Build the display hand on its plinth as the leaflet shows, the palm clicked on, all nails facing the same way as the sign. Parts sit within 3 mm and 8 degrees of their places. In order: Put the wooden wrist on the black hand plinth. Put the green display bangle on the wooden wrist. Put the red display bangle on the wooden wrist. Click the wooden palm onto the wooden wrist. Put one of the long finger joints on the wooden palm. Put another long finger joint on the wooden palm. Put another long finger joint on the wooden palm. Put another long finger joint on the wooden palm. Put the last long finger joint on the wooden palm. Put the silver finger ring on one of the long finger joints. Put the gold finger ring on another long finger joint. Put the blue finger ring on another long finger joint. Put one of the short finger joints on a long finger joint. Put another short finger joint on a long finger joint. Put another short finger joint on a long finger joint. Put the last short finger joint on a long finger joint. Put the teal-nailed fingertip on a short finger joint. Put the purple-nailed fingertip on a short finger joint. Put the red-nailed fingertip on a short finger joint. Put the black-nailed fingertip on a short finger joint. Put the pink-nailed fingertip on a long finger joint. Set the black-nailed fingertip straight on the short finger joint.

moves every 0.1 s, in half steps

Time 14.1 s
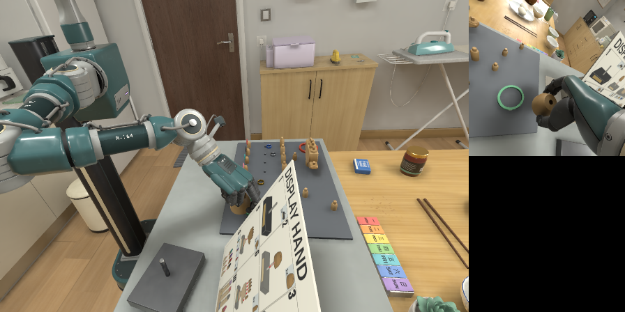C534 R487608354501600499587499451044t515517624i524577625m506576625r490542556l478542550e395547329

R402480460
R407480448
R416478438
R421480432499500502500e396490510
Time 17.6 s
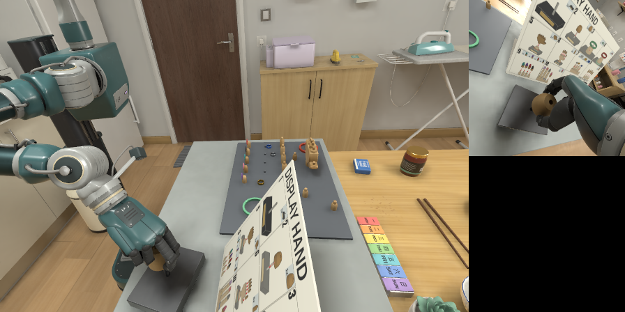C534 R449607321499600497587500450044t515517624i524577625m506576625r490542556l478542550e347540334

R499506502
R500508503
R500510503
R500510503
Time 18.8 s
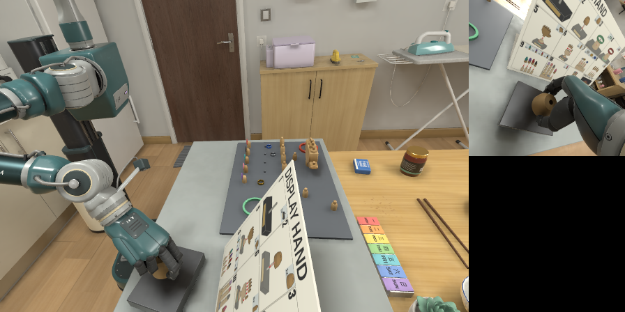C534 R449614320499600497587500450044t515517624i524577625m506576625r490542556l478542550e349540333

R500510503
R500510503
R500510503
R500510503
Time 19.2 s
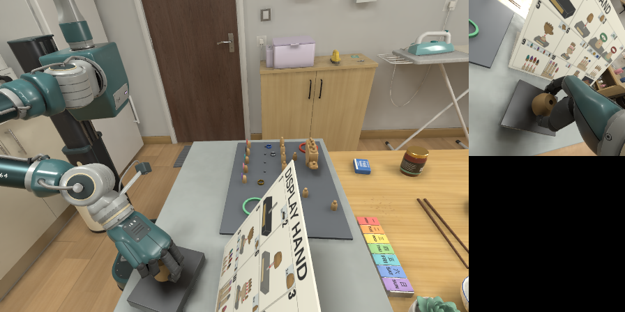C534 R449616321499600497587500450044t515517624i524577625m506576625r490542556l478542550e349541333

R499510502
R499510502
R499510502e503510500
R500510503
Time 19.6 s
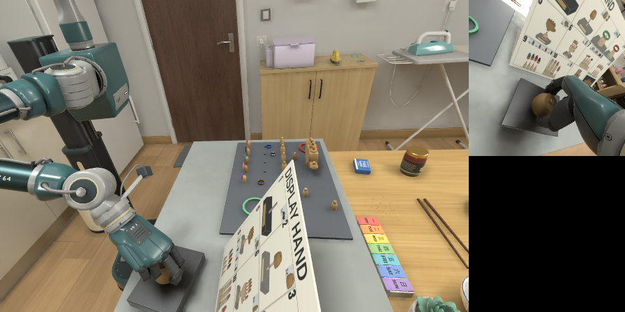C534 R449619320499600497587499450044t515517624i524577625m506576625r490542556l478542550e350541333

R500508503
R500504503
R499506502
R499504502
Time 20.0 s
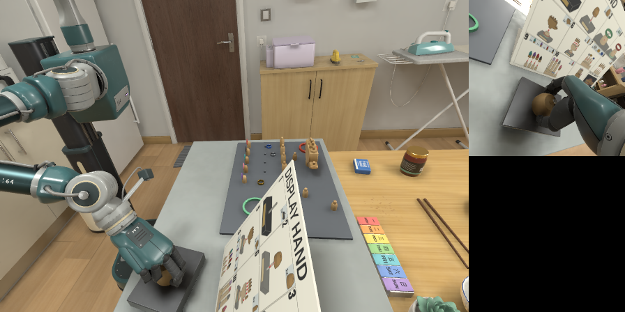C534 R449620321499600498586500450044t515517624i524577625m506576625r490542556l478542550e350542333

R500502503
R500502503
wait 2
Rt501506500i499497500m500497500
Rt500500501i500500501m500499500
Rt500499500i500501500m500501500
Rt500499500i500502500m500502500
Rt500498499i500502499m500503499
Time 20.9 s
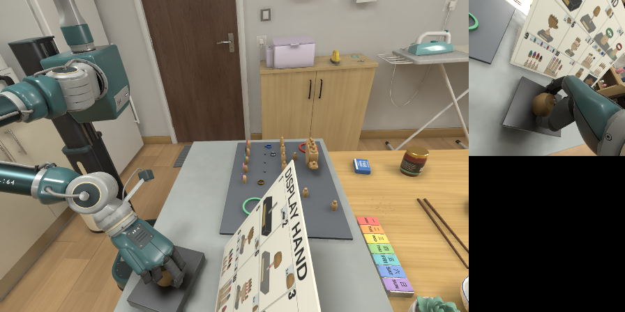C534 R449621320499600497586500450048t515515624i524578625m506577626r490542556l478542550e351542333

Rt500497500i500503500m500503500
Rt500493500i500507500m500508500r500500503l500499503
Rr500499504
Rr500498507l501498506
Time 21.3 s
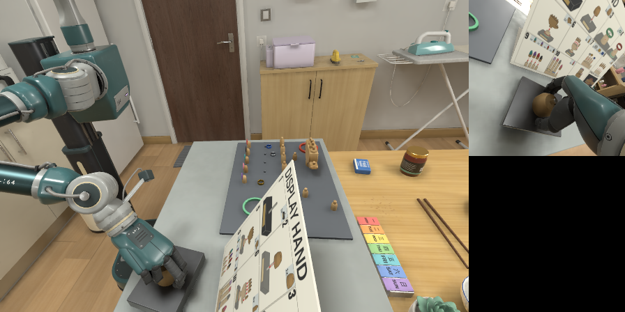C534 R449621321499600497587500450060t515509624i524585625m506584625r490542558l478541553e351542333

Rm500502500l501499503
Rr500500504
Rr500500502l500500502
Rr500500502
hold
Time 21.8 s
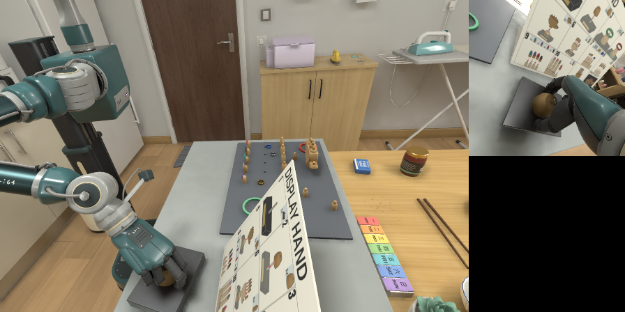C534 R449621321499600497587500450064t515507624i524586625m506586625r490540565l478540558e351542333

Rr500500501l500500502
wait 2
R499478502t500495500i500506500m500505500l501499501
R500452503t500491500i500510500m500509500
R500428506
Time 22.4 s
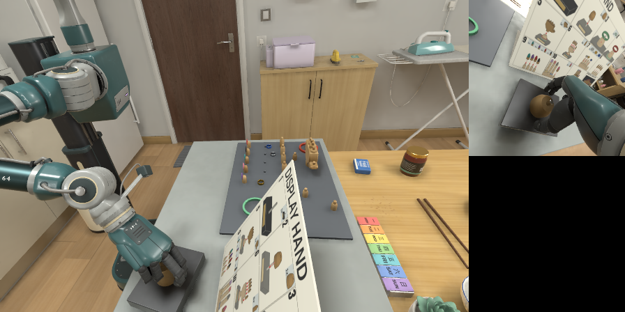C534 R449618320499600497587499450069t515505624i524589626m507589625r490540566l479539560e349541333

R509418514
R535438539
R564470564
R579490577
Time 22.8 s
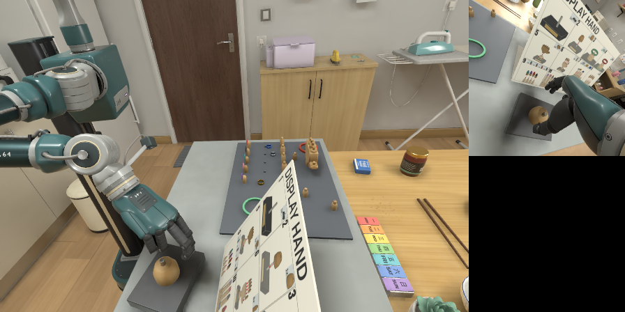C534 R456603328499600497587499450082t515498624i524595625m507595625r490540566l479539560e354541332

R581498578501500498500
R578500578
R575500578503500500500
R577500580
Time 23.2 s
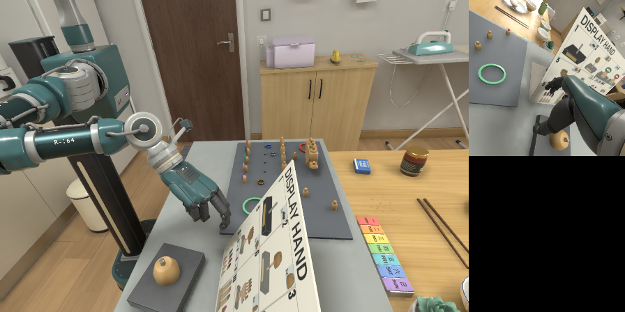C534 R473603344499600499587500450082t515498624i524595625m507595625r490540566l479539560e375544328

R578500578501500498500
R576504577
R574508577
R569520573501500498500e595516522
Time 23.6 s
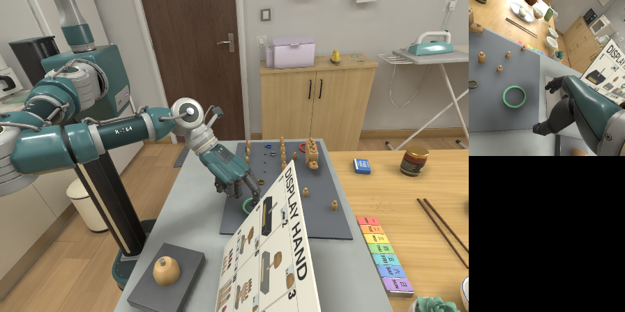C534 R490605360499600499587500450082t515498624i524595625m507595625r490540566l479539560e398549330

R560536562e584512525
R537546540
R514546517
R500528506
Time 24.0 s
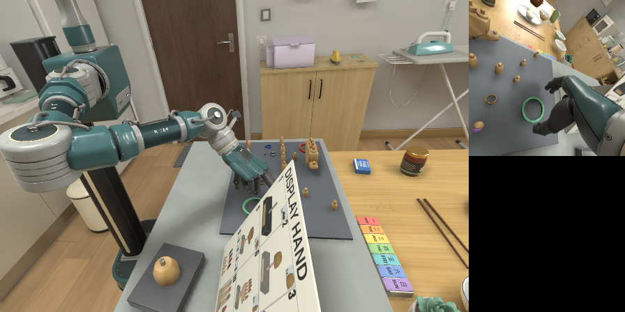C534 R499614369499600500586501450082t515498624i524595625m507595625r490540566l479539560e411552334

R497508503
R497500503
hold
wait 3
R497498500
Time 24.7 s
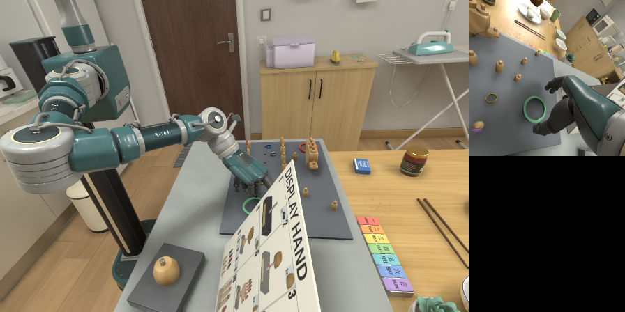C534 R499615369500600500586500450082t515498624i524595625m507595625r490540566l479539560e411552334

hold
hold
R497498503
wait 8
R497522503
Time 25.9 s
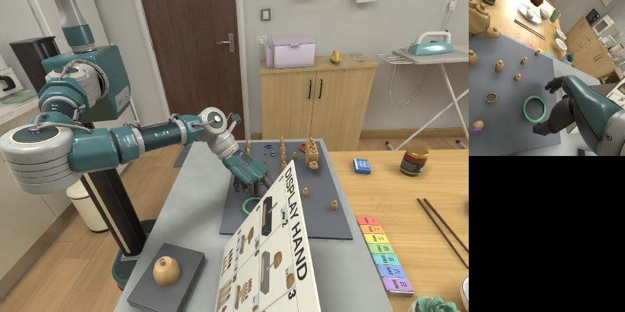C534 R499615369500600500586500450082t515498624i524595625m507595625r490540566l479539560e411552334

R497546503498498499500
R497552503
R496544502
R497526500
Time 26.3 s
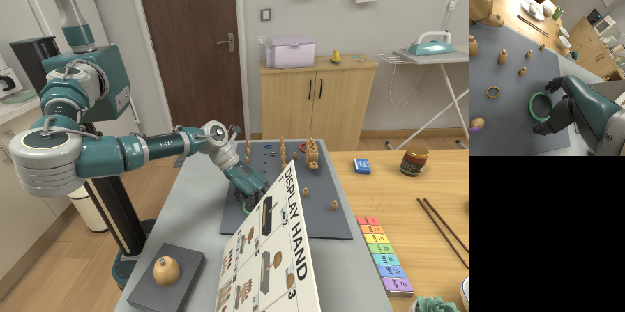C534 R499625370500600500587500451082t515498624i524595625m507595625r490540566l479539560e412555334

hold
Rm500501500
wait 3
R497500503
hold
R499502502
R499498502
hold
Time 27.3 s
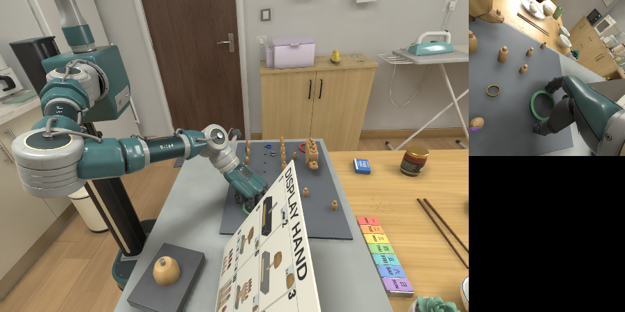C534 R499627369500600500587500450082t515498624i524595625m506595625r490540566l479539560e412555334

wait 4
Rt500506500i500495500m500495500
hold
Ri500495500m500495500
Rt500506500i500495500m500495500
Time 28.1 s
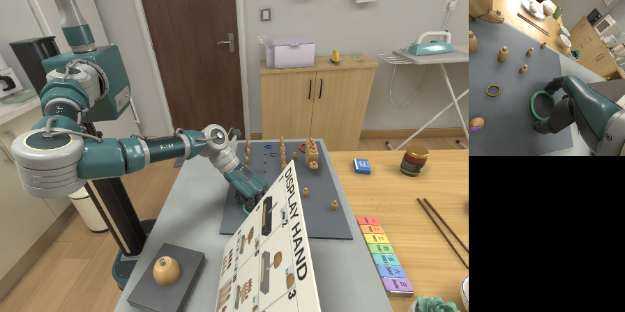C534 R499626369500600500587500450074t515502624i524591625m506591625r490540566l479539560e412555334

Rt500506500i500495500m500495500
Ri500495500m500495500
Rt500501500i500495500m500495500
Rt500503500i499499500m500499500
Rt500509500i499498500m500498499r500500499l500501498
Rt501514500i499496500m500497499r500500497l500500497
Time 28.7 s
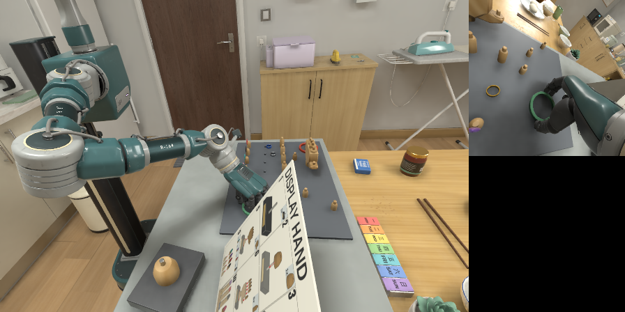C534 R499626369500600500587500450065t515505624i524586625m506586625r490540565l479539559e412555334

Rt501514500i500495500m500495499
Ri500494500m500494500r500500497l501500497
Rr500500497
Rl501501498
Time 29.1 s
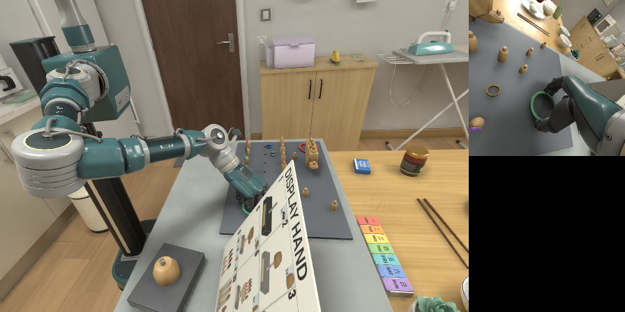C534 R499626369500600500587500450064t515507624i524586625m506586625r491540562l479539556e412555334

Ri499494500r499500497l500500498
R499492502
R499476502r500501497l500500498
R491458495
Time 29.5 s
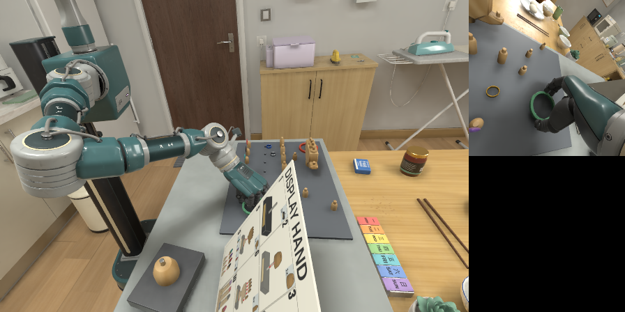C534 R499624369500600500587500451064t515507624i524586625m506586625r490540559l479539553e412555334

R478444483
R461442466r499501498l500501499
R444450449
R435460438
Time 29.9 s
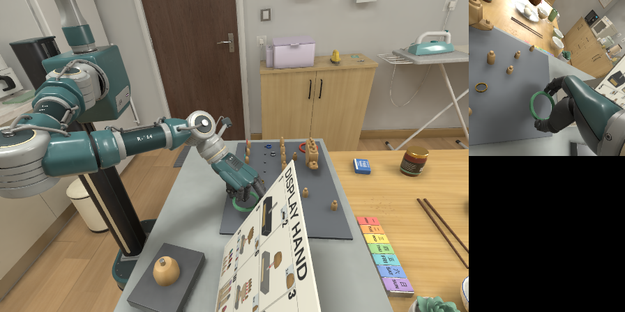C534 R492613362500600499587499451064t515507624i524586625m506586625r490542556l479541552e400551330

R429470433r500502499l500501499
R429476433
R429478433
R427480434
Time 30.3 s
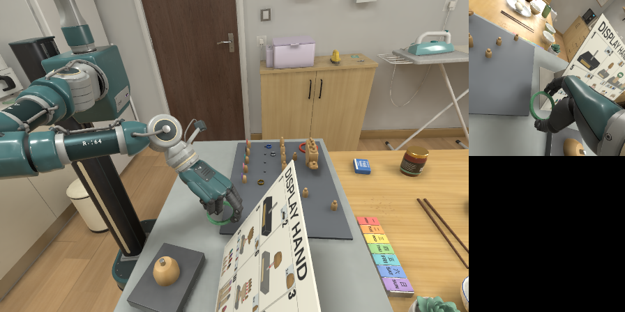C534 R476608347501600499587499451064t515507624i524586625m506586625r490543556l478542551e379546327

R426480433e403484508
R427478431e403488514
R427478431
R429482433
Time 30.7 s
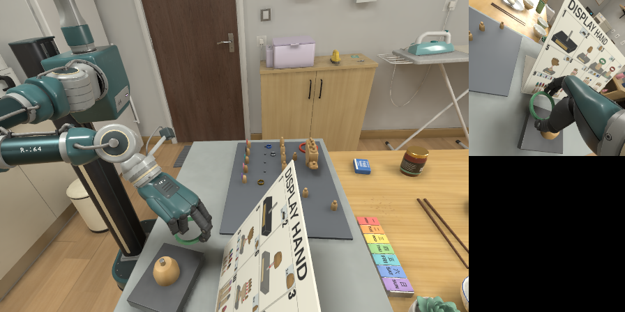C534 R461603332501600500587499451064t515507624i524586625m506586625r490543556l478542551e358542330

R432488435
R444502449
R465522470
R485528487
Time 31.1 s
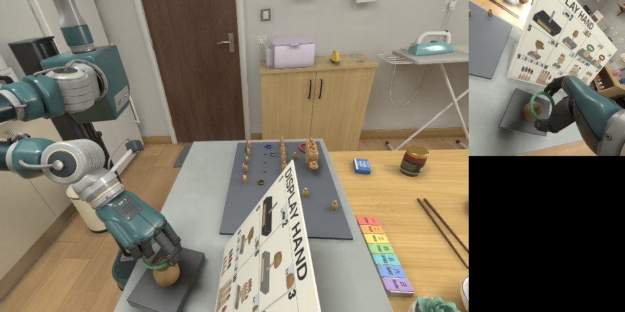C534 R449603322501600499587499450064t515507624i524586625m506586625r490543556l478542551e346539335

R495516496
hold
R500500503t500513499i500494500
hold
hold
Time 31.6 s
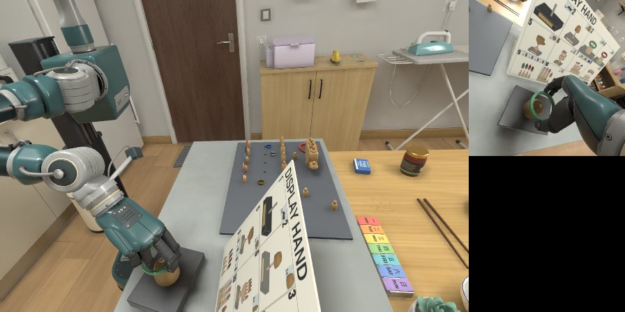C534 R448606321501600500587499451064t515507624i524586625m506586625r490543556l478542551e346539335

hold
hold
hold
hold
hold
R502500504
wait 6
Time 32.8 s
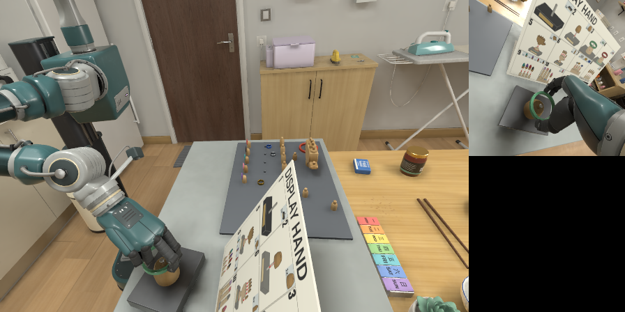C534 R449606321501600500587499451064t514507624i524586625m506586626r490543556l478542551e346539335

R502518501e505510497
R503540503499502502500
R503550503
R500550503
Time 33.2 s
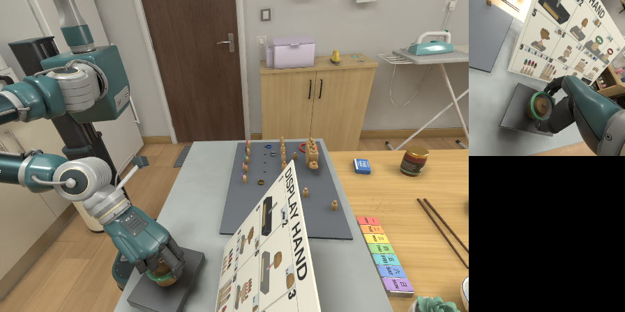C534 R449613321500600499586500450064t514507624i524586625m506586626r490543556l478542551e348541334

R497544503
R499536504
R500520503
hold
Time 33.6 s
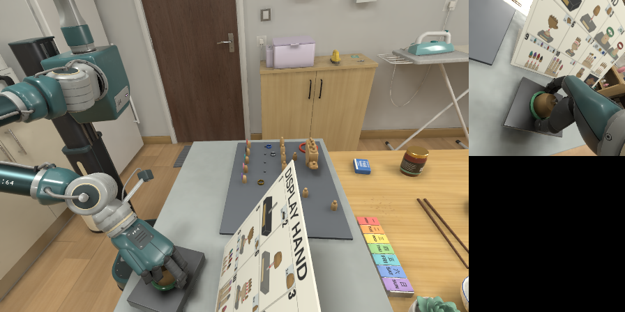C534 R449621321500600499586500450064t514507624i524586625m506586625r490543556l478542551e351541333

hold
Rt501509500i499495500m500495499
Rt500503500i500498500m500498500
Rt500499500i500501500m500501500
Rt500499500i500502500
Rt500499500i500502500m500502500
Rt500498500i500503500m500503500
Rt500494500i500505500m500506500r500499501l500499501
Rt500493500i500507500m500507500r500499502l501498503
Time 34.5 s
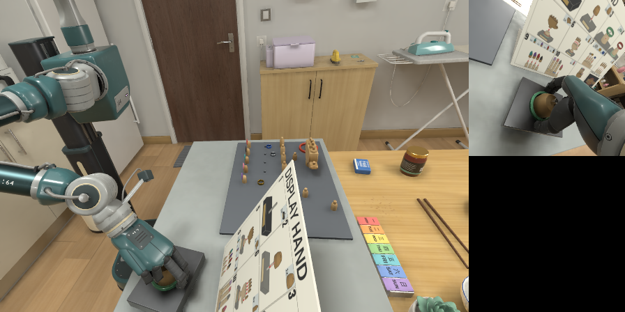C534 R449621321500600499586500450072t514503624i524590625m506590626r490543556l478541551e351541333

Rr500498506l501498505
Rr500499504
R499498502r500499507
Rr500499505l500500502
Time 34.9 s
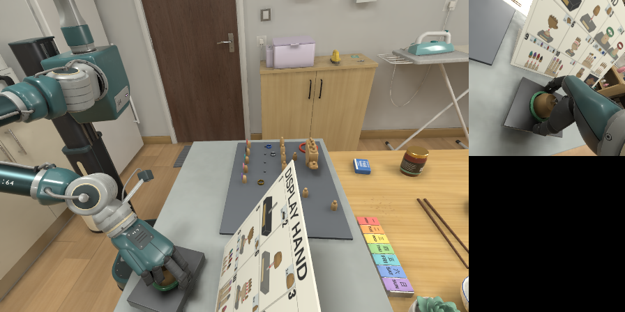C534 R449621321500600499586500450082t514498624i524595625m507595625r490541562l479539556e351541333

Rt501501500r500499503
R500498503r500500502l500500502
R500496503r500500501
Rl500500502
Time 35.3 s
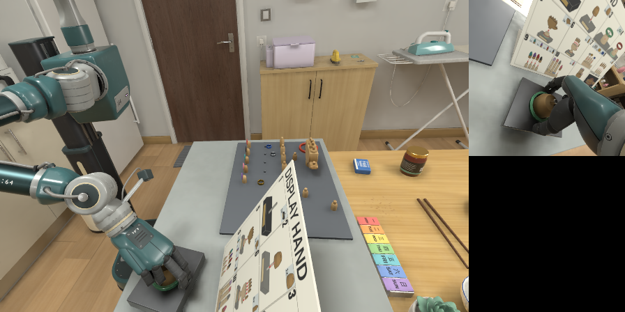C534 R449620321500600499586499450081t515499624i524595625m507595625r490540566l478539558e351541333

R499498502i499500500
R499498502
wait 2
Rl501500500
R500496503
R500478503
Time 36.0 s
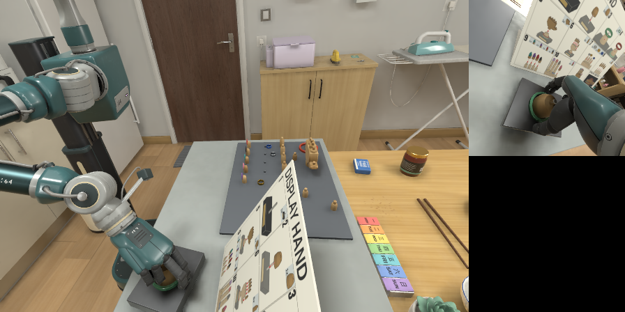C534 R449620321500600499586500450081t515499624i523595625m507595625r490540566l479539559e350541333

R500454503
R502428507e483496507
R508418518e488502505
R529438546500498500500
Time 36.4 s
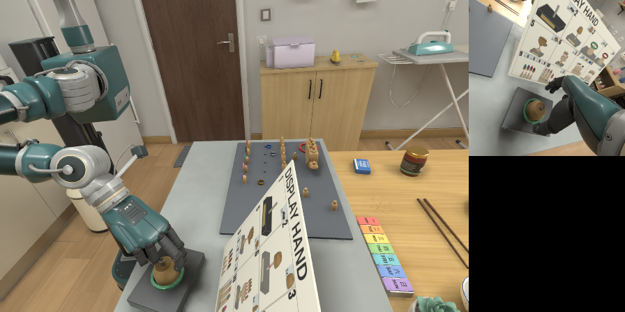C534 R450605323500600499586499450081t515499624i523595625m506595625r490540566l479539559e347540334

R548466576500496500500
R559484591500494500500
R561494595500492500500
R561496595500492500500
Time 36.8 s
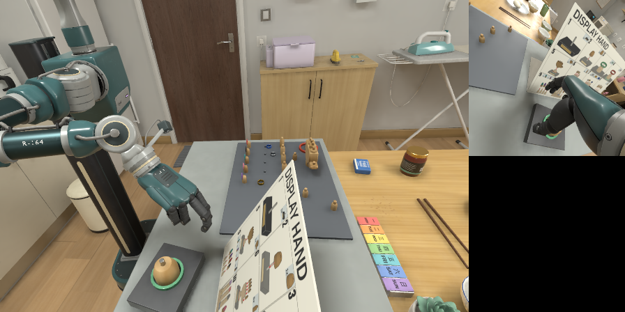C534 R461602340500600499589499454081t515499624i523595625m506595625r490540566l479539559e360542330

R558496595500494500500
R558496595500494500500
R558494595500492500500
R559496594500492500500
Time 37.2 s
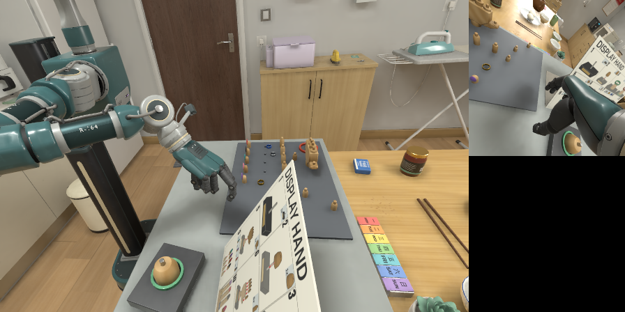C534 R476601362500600499591500459081t515499624i523595625m506595625r490540566l479539559e381546327

R559496594500492500500
R559496591500494500500e606512515
R560494589501494498500
R564492588501492498500
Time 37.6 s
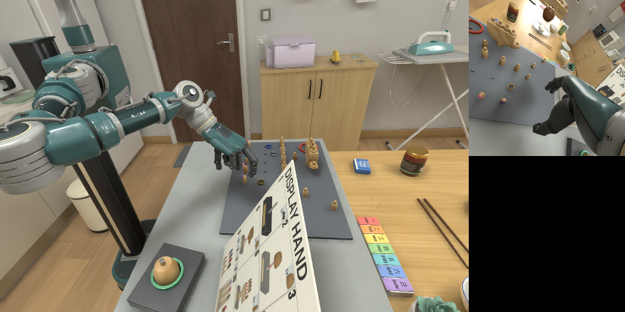C534 R490600381500600500593500464081t515499624i523595625m506595625r490540566l479539559e404549331

R566496586500492500500
R571494583500492500500
R572494581500494500500
R574494580500494497500e586502559
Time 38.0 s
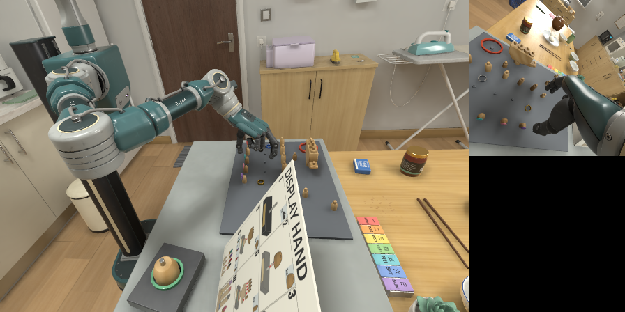C534 R506600399499600500595501468081t515499624i523595625m506595625r490540566l479539559e426552341

R576494577500492497500e576498558
R577494572501492498500e574500567
R579494571500494500500e570504572
R579494571498494499500e566500576
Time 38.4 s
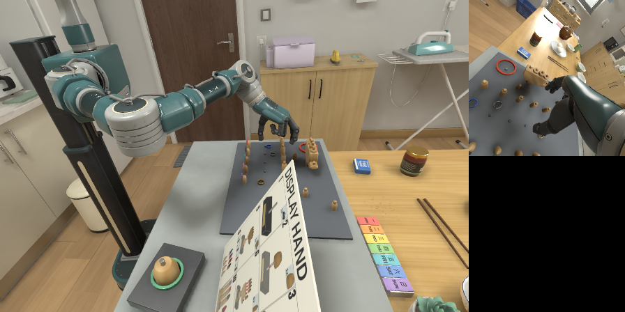C534 R523599414499600500596501473081t515499624i523595625m506595625r490540566l479539559e443552356

R579494571500492497500
R580496569500492497500
R580500569501492498500
R579508571501494498500
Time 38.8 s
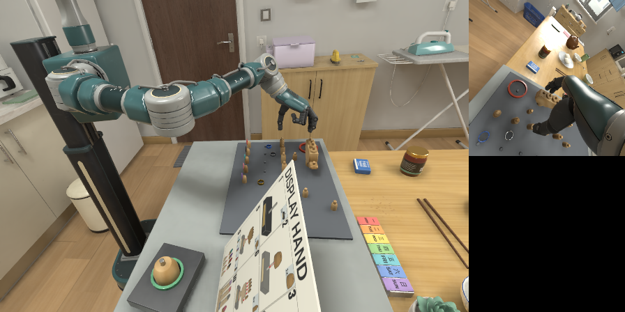C534 R542599429499600500598501479081t515499624i523595625m506595625r490540566l479539559e456552374

R576520568500494497500
R566542558500494497500
R553560546500496497500e520524586
R529564525e511526557
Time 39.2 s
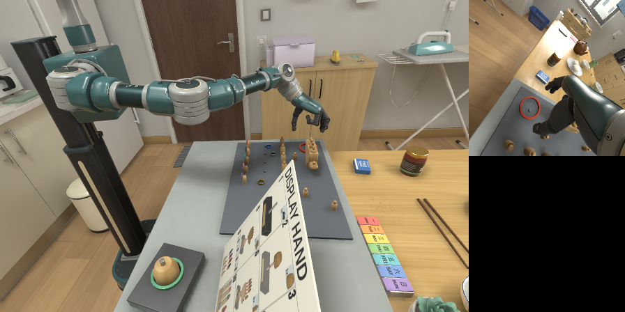C534 R554607440499600500598501482081t515499624i523595625m506595625r490540566l479539559e463556395

R511554509e500528527
R498534499e499518507
R498510499
hold
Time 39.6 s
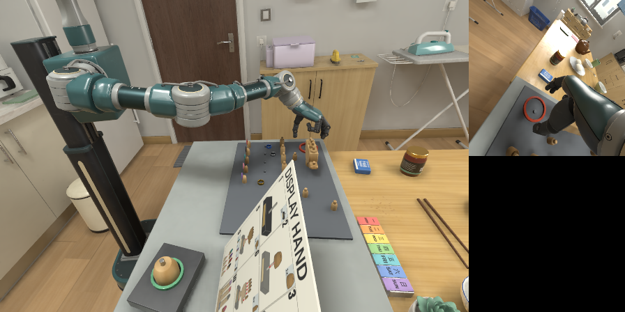C534 R556615441500600500598500482081t515499624i523595625m506595625r490540566l479539559e463559398

hold
hold
hold
R494500500
hold
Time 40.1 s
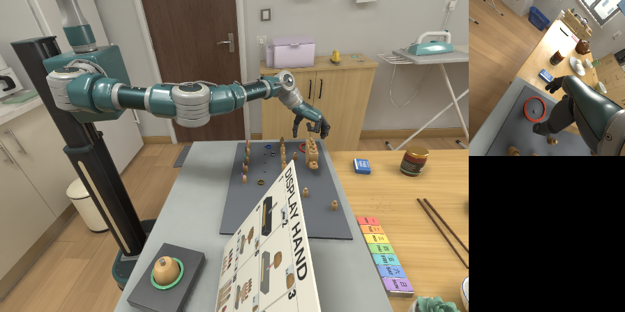C534 R556615441500600500598500482081t515499624i523595625m506595625r490540566l479539559e463559398

R496498499
hold
hold
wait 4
R500516500
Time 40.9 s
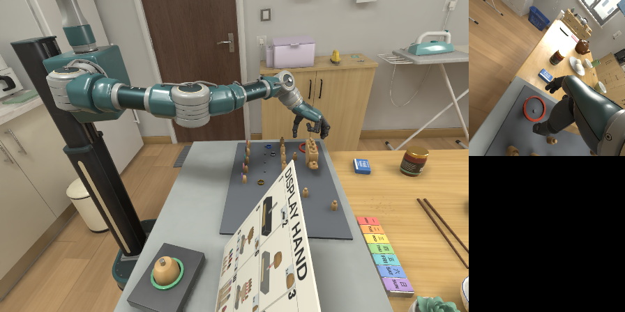C534 R556615441500600500598500482081t515499624i523595625m506595625r490540566l479539559e463559397

R501532498
R498542499
R499542502
R496538502
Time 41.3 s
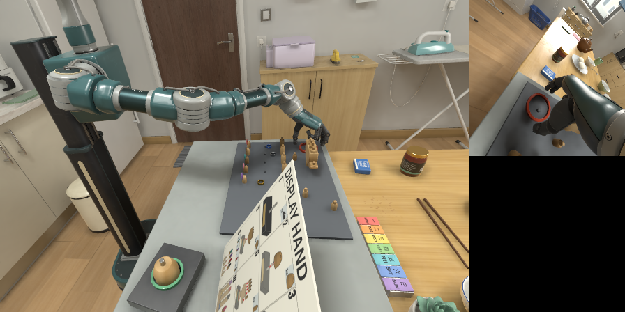C534 R556623440500600500598500482081t515499624i523595625m506595625r490540566l479539559e462563399

R497528503
R497514500
hold
hold
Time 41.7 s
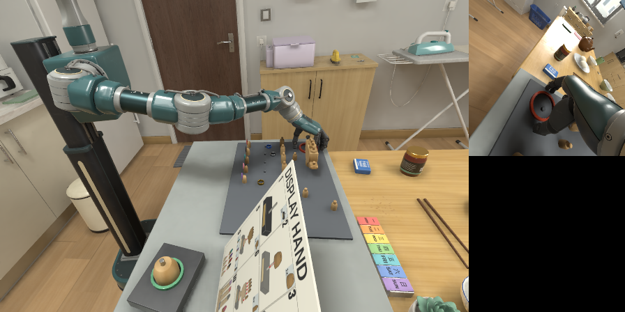C534 R556627441500600500598500482081t515499624i523595625m506595625r490540566l479539559e462565400

hold
Rt500507500i500495500m500495500
hold
Rt500507500i500495500
Rt500507500i500495500m500495500
